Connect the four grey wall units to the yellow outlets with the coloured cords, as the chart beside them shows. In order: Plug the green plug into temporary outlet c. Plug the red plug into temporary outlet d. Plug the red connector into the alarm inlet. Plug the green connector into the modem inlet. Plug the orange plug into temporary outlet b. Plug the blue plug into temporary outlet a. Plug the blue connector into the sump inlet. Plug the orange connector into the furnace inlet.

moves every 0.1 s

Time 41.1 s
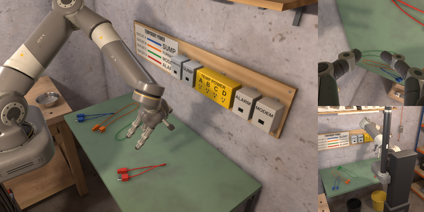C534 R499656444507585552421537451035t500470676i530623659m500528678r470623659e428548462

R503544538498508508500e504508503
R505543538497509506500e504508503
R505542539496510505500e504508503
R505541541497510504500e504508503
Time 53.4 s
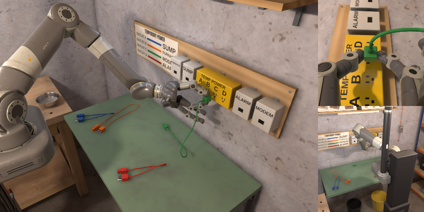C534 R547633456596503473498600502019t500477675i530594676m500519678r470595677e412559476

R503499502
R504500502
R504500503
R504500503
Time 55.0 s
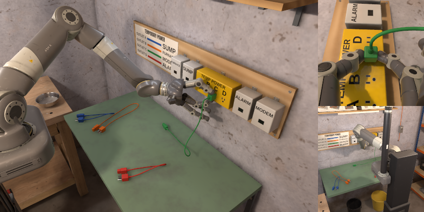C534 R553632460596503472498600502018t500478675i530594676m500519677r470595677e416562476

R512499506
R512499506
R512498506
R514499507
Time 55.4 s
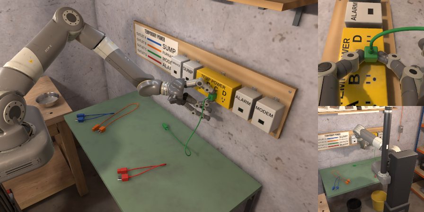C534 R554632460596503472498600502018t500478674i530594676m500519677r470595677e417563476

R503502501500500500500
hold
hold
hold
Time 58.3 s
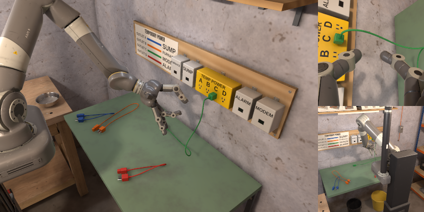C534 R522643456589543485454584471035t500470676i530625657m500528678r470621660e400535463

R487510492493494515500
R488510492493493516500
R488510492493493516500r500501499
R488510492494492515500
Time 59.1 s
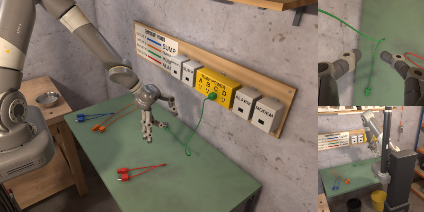C534 R510653449565576492434550444035t500470676i530625656m500528678r470625656e401526453

R488511493495491515500
R489510492495492514500
R493506495497495509500
hold
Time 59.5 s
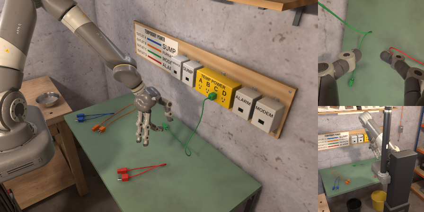C534 R506656447552585493433536435035t500470676i530625656m500528678r470625656e399529457

hold
hold
R495505497498496506500
R490510494496492512500
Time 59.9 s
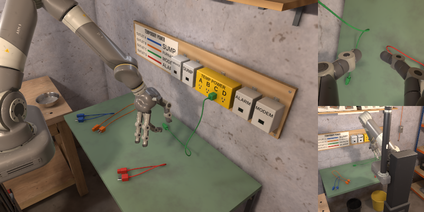C534 R504658446547588493434530431035t500470676i530625656m500528678r470625656e399529457

R489512492496490515500
R488512491497490515500
R488511492498489515500
R487511493499489515500
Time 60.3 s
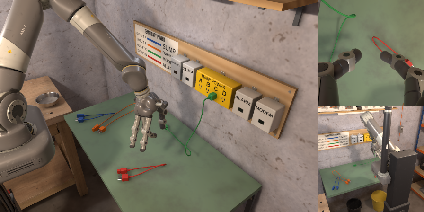C534 R498663442528596495441513420035t500470676i530625656m500528678r470625656e406530456

R488511492499489515500
R488512492499489515500
R488512492499489515500
R489512493499490514500
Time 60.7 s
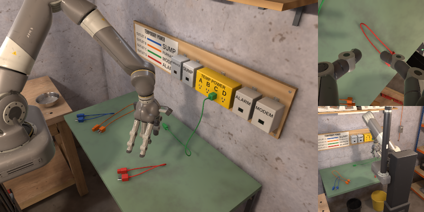C534 R492669439507600496454499411035t500470676i530625656m500528678r470625656e416531453

R488512493499490514500
R488513493499489515500
R488513493500489515500
R488514493501489514500
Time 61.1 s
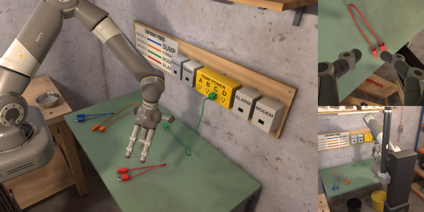C534 R487674436486599494470490405035t500470676i530625656m500528678r470625656e426536453

R488515493502489514500
R488517492503489514500
R488517492503490514500
R488517493503490515500
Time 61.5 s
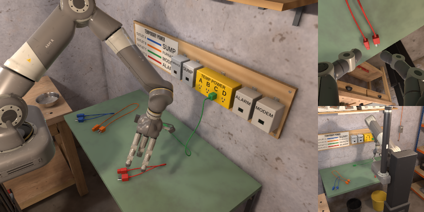C534 R481682433466594493489489401035t500470676i530625656m500528678r470625656e437543451

R488517493503489515500
R488518493503489514500
R487518493503489514500
R486519493503490513500
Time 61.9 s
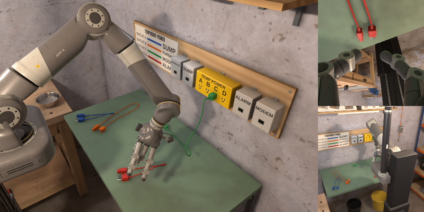C534 R475689430448585490508493401035t500470676i530625656m500528678r470625656e447554450

R486525493502491511500
R486530494502493509500
R489527497501496506500
R493521498
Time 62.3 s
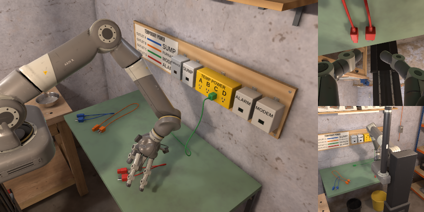C534 R469701427439578486518496402035t500470676i530625656m500528678r470625656e454566450

R496511499
hold
R500500500
R501500500
R500501500
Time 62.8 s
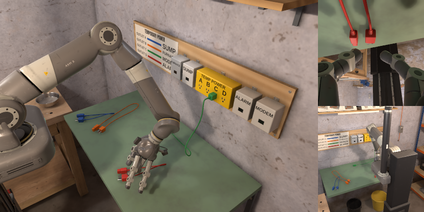C534 R469703427440579486517496402035t500470676i530625656m500528678r470625656e455568451

R498506498
R496513497500501499500
R494519496500502499500
R493522496
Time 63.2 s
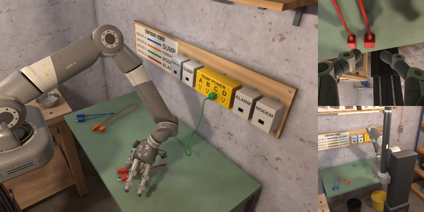C534 R467708426440579487516496401035t500470676i530625656m500528678r470625656e456571451

R494520497
R495517498
R496514499500501499500
R497509499
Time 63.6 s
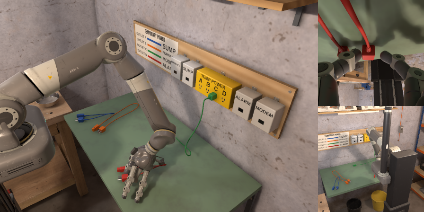C534 R465716425440579488515496401035t500470676i530625656m500528678r470625656e458577451

R498504500
R499503500500500500500
Rt500499500
hold
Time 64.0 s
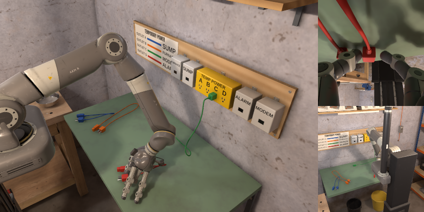C534 R465716425440579489515497401034t500471676i530625656m500528678r470625656e458577451

Rt500503500m500497500
R499502501t500504500m500496500
R498502502m500496500
Rt500504500m500496500
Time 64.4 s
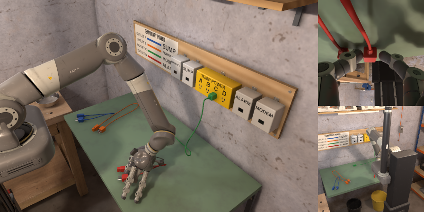C534 R465716426440579489515497401028t500473675i530625656m500525678r470625656e458577451

R499502500t500503501m500496501
Rt500503501m500496501
Rt500504500m500495500
Rt500505500m500494499
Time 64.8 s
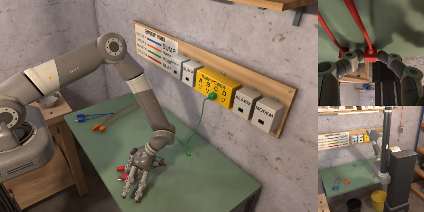C534 R465716426440579489515497401023t500475676i530625656m500521679r470625656e458577451

R499501499t500506498i500498501m500490496r500498501
R499496499t500517493i500493506m500474488r500495504
R501487499t500528487i500493506m500460477r500493506
R503475500499500499500t500524490i500492506m500465482r500492506
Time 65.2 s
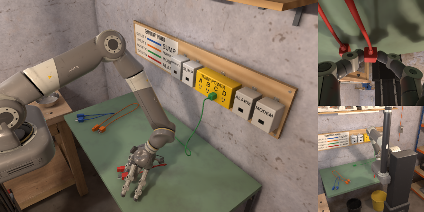C534 R465712426440579488515497401018t500477675i530619661m500519677r470620661e457575451

R506466501499501498500t500517493i500492506m500473488r500492506
R509460501498504495500t500512496i500492506m500480492r500492506
R513459502497506491500t500514495i500492505m500477491r500492505
R515467502496508488500t500517494i500492505m500472488r500492505
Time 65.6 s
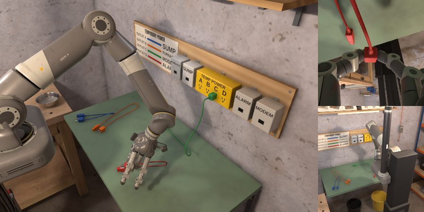C534 R470696427449585490507492401019t500477675i530609668m500519678r470610668e450559451

R515477502496510486500t500520492i500492505m500468485r500492505
R515482502496510486500t500523490i500492505m500464481r500492505
R514482502495510486500t500526488i500492505m500461478r500492505
R514482502495510485500t500529486i500492504m500457475r500491504
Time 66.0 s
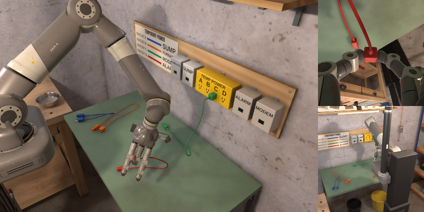C534 R477688428467594491489486402018t500477675i530600674m500519677r470601674e440548452

R514482502496509485500
R514483502496509485500r500495502
R514483502496510486500t500528487i500497501
R514483503496510486500
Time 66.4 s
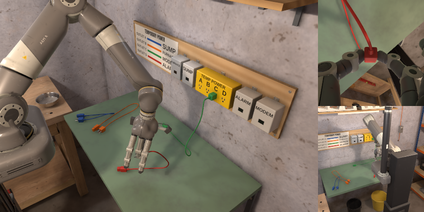C534 R483680429487598489471485406018t500478675i530595676m500519677r470595676e429540454

R515483503497510485500
R514483502499510484500
R514482501500510484500
R514483501500510485500
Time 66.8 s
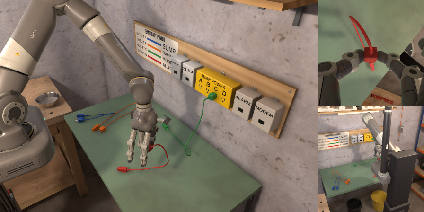C534 R490672429508599488454493412018t500478675i530594676m500519677r470595676e419534455

R514483503501510485500
R515483503501510485500
R513485502500510486500
R508491501500506491500t500525489m500461479
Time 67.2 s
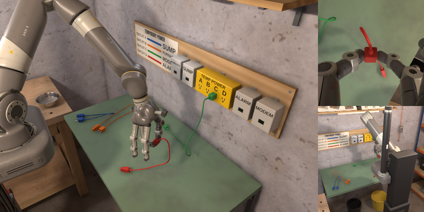C534 R496665431526596487441505419018t500478675i530594676m500519677r470594676e410531456

Rt500528487m500457475
Rt500526488m500460477r500499501
Rt500521491i500497502m500467483r500496502
Rt500515494i500494503m500474489r500494503
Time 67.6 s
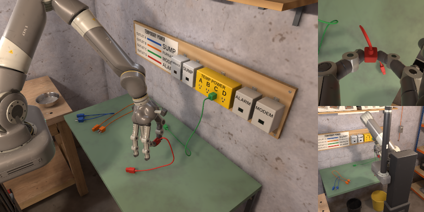C534 R497665430527595487441506420018t500477675i530593677m500519678r470593677e409531456

R501498500500501498500t500512496i500496502m500479492r500496501
R506493501500504493500i500499500r500500499
R512487502501508488500i500503499r500503499
R514483503502510485500
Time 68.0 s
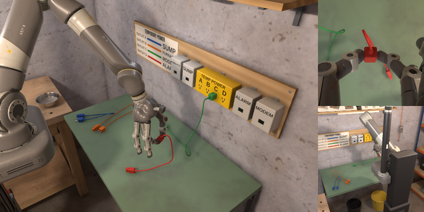C534 R501661431538591485436515425019t500477675i530592678m500519678r470592677e405531457

R514483502502510485500t500515495i500503498m500477490r500503499
R515483501503510484500t500518493m500473487
R515484502505509484500t500521492m500468485r500501499
R514485502505508484500t500523490i500502500m500464481
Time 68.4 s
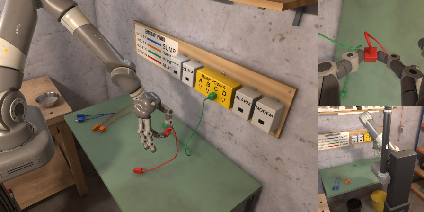C534 R508654432556581484431535436018t500477675i530593676m500519678r470594677e400529457

R515484501505508484500i500501500m500465482
R515484502505508485500m500464481
R514484502506508485500t500518493i500497501m500471487r500498501
R514484503506508484500t500514495i500497501m500477490
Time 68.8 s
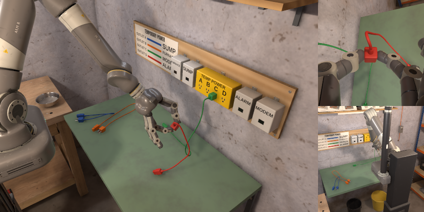C534 R514647433571568482434556449018t500477675i530593677m500519678r470593677e404522447

R515483503506508484500t500512496i500499500m500479492r500499501
R515485504506508484500t500514495i500501500m500477490
R515488504506507484500t500517493m500472487r500501499
R515491502507507485500t500520491m500468484r500501499
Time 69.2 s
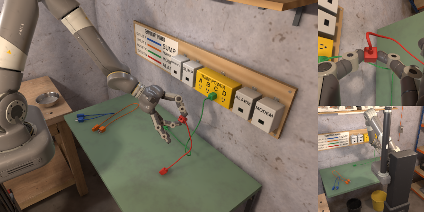C534 R521640434583551479445574462019t500477675i530594677m500519678r470593677e406523448

R515493501508506485500t500523490m500464481
R515495502509505484500t500526488m500460478
R514497502509505484500t500528487m500456475r500501500e510521520
R514498502508505485500e509524522
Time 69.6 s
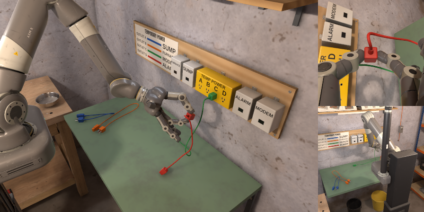C534 R528638435591534477461589478018t500478675i530594677m500519678r470594676e411530454

R515497502508504485500
R515497502509504484500m500457475
R515498502509505484500
R517497504509505485500
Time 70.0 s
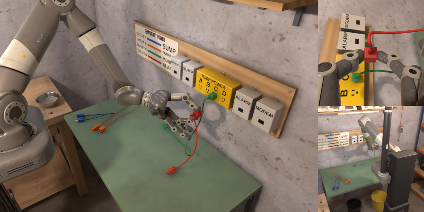C534 R535636436595516474482598493018t500478675i530594677m500519678r470595676e416541463

R521496507508504485500
R527495512506504488500
R531494517504503493500
R527494517502501497500t500529487m500456474
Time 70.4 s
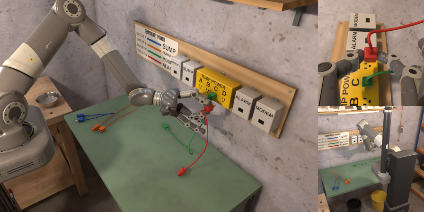C534 R547634442595504470497600502018t500478675i530594677m500519678r470595676e421551468

R519496513
R509497506
R502499502t500526488m500458477r500499500
Rt500524490m500462480
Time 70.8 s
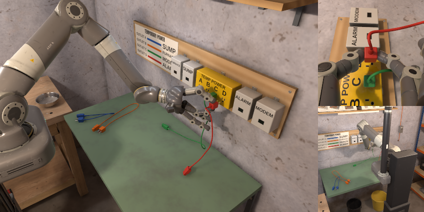C534 R551633444595504470497600502018t500478675i530594677m500519678r470594676e423553468

Rt500518493i500496501m500470486r500496502
Rt500513496m500477491r500496502
Ri500498500m500478491r500498501
Ri500502499r500501500
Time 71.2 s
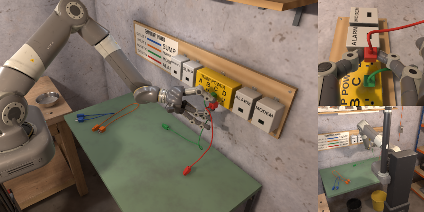C534 R551633444595504470497600502019t500477675i530590678m500519678r470591678e423553468

hold
hold
Ri500502499r500501499
hold
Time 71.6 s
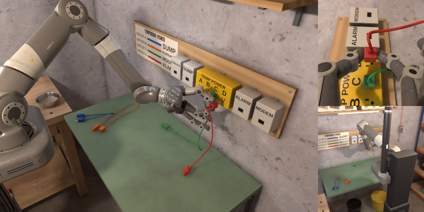C534 R551633444595504470497600502019t500477675i530593677m500519678r470593677e423553468

R501499500
R503499502
R503500503
R503500503500499500500
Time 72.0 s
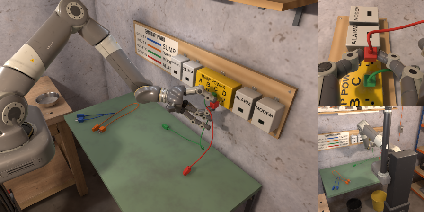C534 R552633445595504470497600502019t500477675i530594676m500519678r470594676e424553468

R504499503
R504499502500499501500
R503500502
R503500502
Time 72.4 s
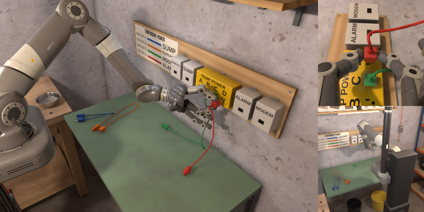C534 R553632446596505472496600502019t500477675i530594676m500519678r470594676e424553467

R504500503
R504500503
R504499503
R504499502
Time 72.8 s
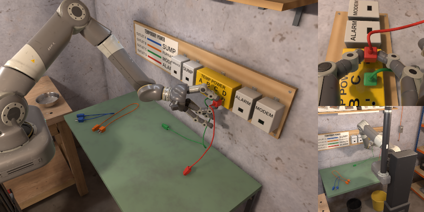C534 R555632448596504472496600502019t500477675i530594676m500519678r470594676e425554467

R505500502
R505500503
R505499503
R505499504t500515494i500501500m500475489r500501500
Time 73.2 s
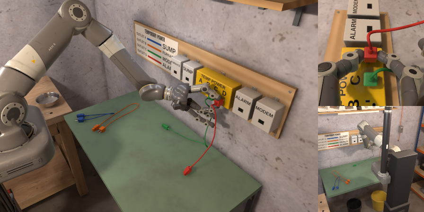C534 R557632449596505471496600502019t500477675i530594676m500519678r470594676e426554467

R505499504t500518493m500471487
R506499504t500521491m500467483
R507499504t500524489m500462480
R507499504t500527488m500459477
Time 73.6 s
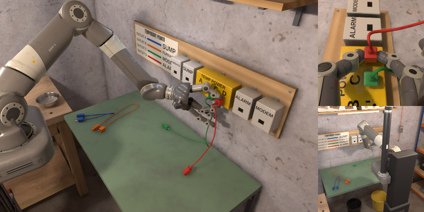C534 R558632450596505471496600502018t500478675i530595676m500519678r470595676e427555467

R508499505t500529486m500455474
R509499505
R510499506
R511499507t500528487
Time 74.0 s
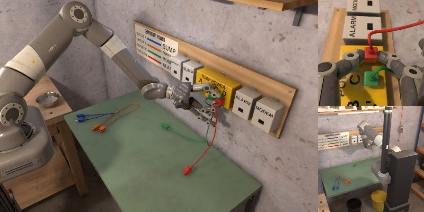C534 R559632450596505471496600502018t500478674i530595676m500519678r470595676e427556467

R512499507
R512499506499499500500
R514499507
R502502501500500500500
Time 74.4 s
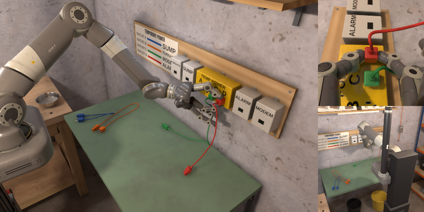C534 R559632451595505471495600501018t500479674i530595676m500519678r470595676e428556467

R502502501
hold
hold
hold
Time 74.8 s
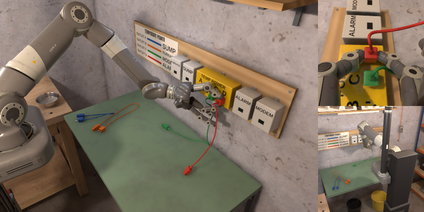C534 R559632451595505470495600502018t500478675i530595676m500519678r470595676e427556467

hold
hold
R500501500
R497500499
Rt500527488i500499500m500458476r500499500
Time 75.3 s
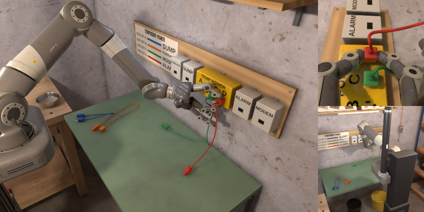C534 R559632451596505471495600502018t500478675i530595676m500519678r470595676e427555467

Rm500457476
Rt500529487m500455474
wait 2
R499500500t500526488i500504499m500460477r500503499
Rt500512495i500515493m500479490r500514493
R500500501t500495500i500521488m500503499r500522487
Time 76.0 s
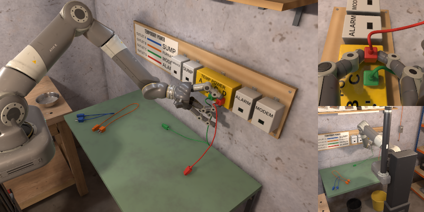C534 R559632451595505471495600502019t500477675i530602673m500519678r470601673e427556467

R499500501t500489501i500524484m500512500
R494500501t500488501i500516489m500513500r500516489
R487499501t500490501i500512491m500512501r500511492
R478498502t500496500m500504500r500508493
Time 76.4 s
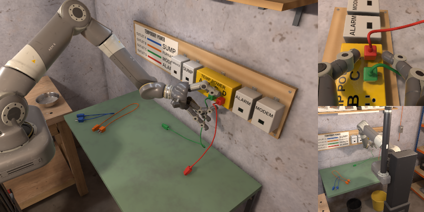C534 R555632451596505471495600501042t500466676i530624658m500532678r470621660e425555468

R470499502501500501500r500505496
R465502500504500505500t500501500
R465505497506499509500m500499500
R479509493508498513500
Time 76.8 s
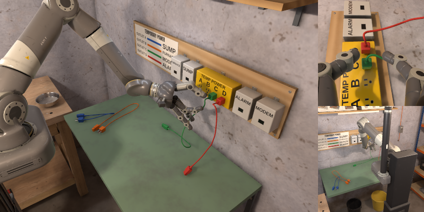C534 R541634451595516473485599508042t500467676i530624658m500532678r470625657e417545465

R494511490509498515500
R502512489509498516500
R502512490509498516500
R501511490509498516500
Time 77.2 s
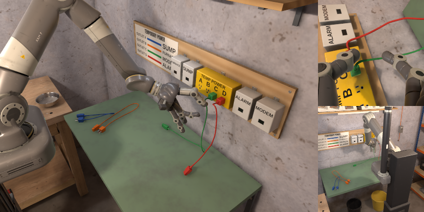C534 R541640447589541480463591520041t500467676i530624658m500531678r470625657e421533453

R501510489510498516500
R502511489510498516500
R502511489510497516500
R502511490510497515500
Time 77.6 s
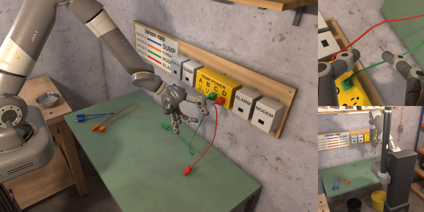C534 R541645442578562490443576530041t500467676i530624658m500531678r470625657e426526440

R502511489510498515500
R502512489511499515500
R502512490512498515500
R502512489511498515500
